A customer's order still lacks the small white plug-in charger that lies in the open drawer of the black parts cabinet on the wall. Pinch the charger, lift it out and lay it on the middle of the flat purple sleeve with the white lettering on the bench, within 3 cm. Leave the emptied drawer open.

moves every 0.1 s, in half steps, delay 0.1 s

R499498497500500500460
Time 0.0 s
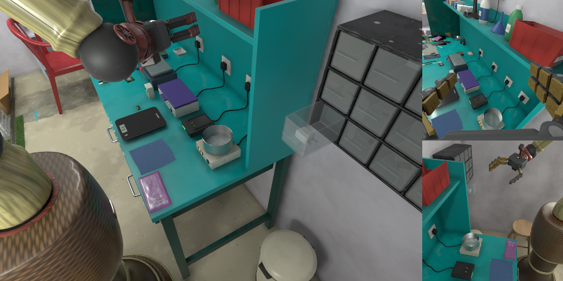C545 R469565407512528595597477494132e384474333

R508504488496500498460
R523514475489500495460
R539524461479500492500
R547530452469502490460
R550530451463502489460
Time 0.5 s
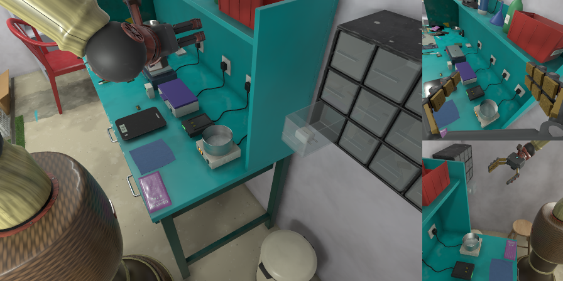C545 R475569402513537592596473497117e387474333

R547530454461502488460
R543530456460502490460
R540526459460502490460
R537526460459502489460
R539524461459502489468
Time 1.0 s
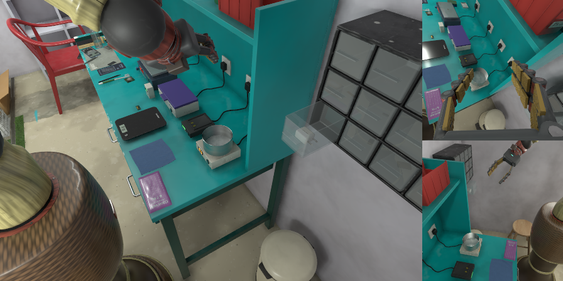C545 R486577391518563575594465506072e388473333

R536524462460502492500
R536522462460502492500
R538522463460502490500
R538524463460502490500
R540524464460500490500
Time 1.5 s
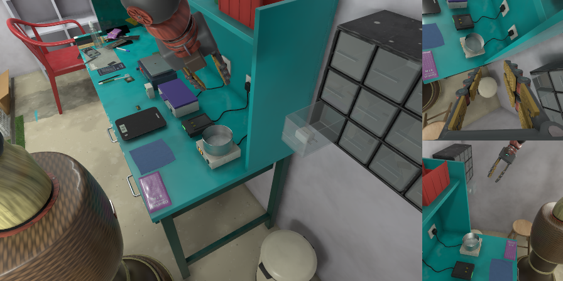C545 R496584382525583549591462518044e389473334

R544524463460500492500
R549526466460500492500
R556528467460500490500
R567534470465496490500
R581536474470494492500
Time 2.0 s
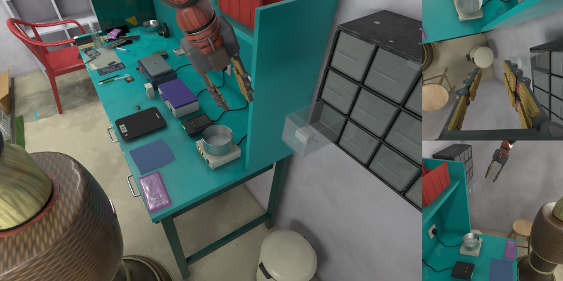C545 R509592373532593519588464531044e398473337

R595540483477490498500
R603540494482488509500
R605538508488488521500
R603532521489488528500
R595526532490488531500
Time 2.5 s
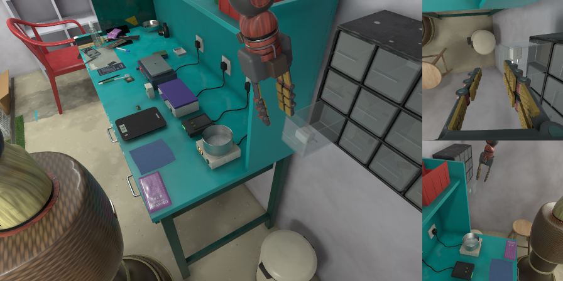C545 R534602373523597506586477545044e425482344

R587520540492492530500
R570514538493496523500
R552508531496500513500
R526502519499500506500
hold
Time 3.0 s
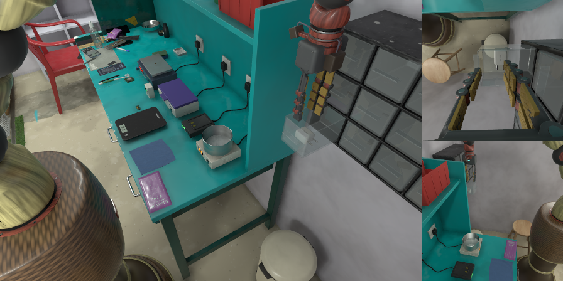C545 R554607382501600501586499550044e455502353

R498494499501500498500
hold
hold
hold
hold
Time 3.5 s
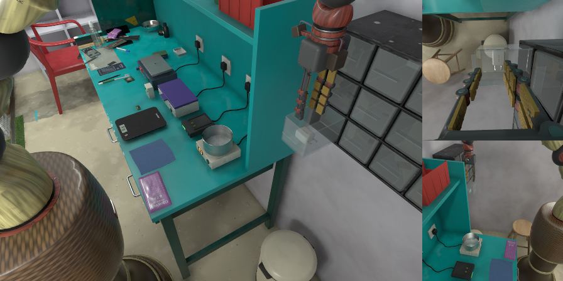C545 R554606382501600501586499550044e457504353

R496496500
R496494500
R496494500
hold
hold
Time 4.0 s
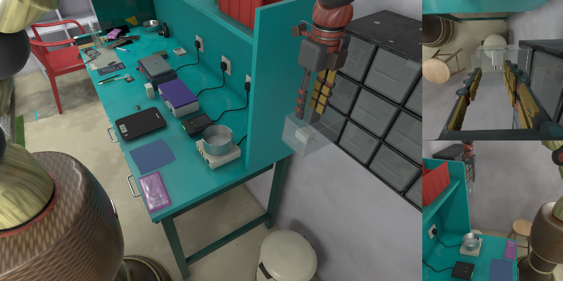C545 R554606382501600501586498550044e456504353

R506512510501502498500
R514532518
R512556517501502498500
R508566511
R503562504
